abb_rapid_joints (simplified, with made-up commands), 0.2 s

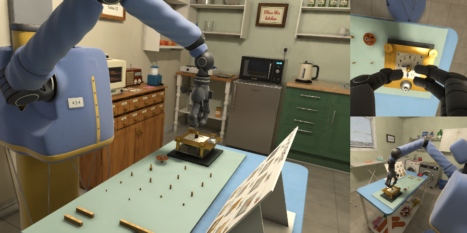R joints 130 1 -108 104 -64 35 93, 607 201 134, -1 -1 -100, -20 98 -1, 22, tips 0 -23 159, 15 21 160, -15 21 160. Torso joints 455. Base. Camera 1141 -782 472, -53 81 -26, 82 57 8
MoveAbsJ [129.9,1.3,-107.9,103.6,-64.1,35.0,92.6], v10, fine, tool0;
g_MoveTo 21.7;
Set_thumb [0.0,-23.0,158.7];
Set_index [15.2,21.2,160.1];
Set_middle [-15.2,21.2,160.1];
Set_torso [455.1];
Set_base [0.0,0.0,0.0];

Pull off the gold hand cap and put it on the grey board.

MoveAbsJ [129.3,1.2,-108.1,103.6,-63.9,34.2,92.7], v40, fine, tool0;
g_MoveTo 21.6;
Set_thumb [0.0,-22.9,158.2];
Set_index [15.2,22.1,159.9];
Set_middle [-15.2,22.1,159.9];
Set_base [-0.1,0.1,0.0];
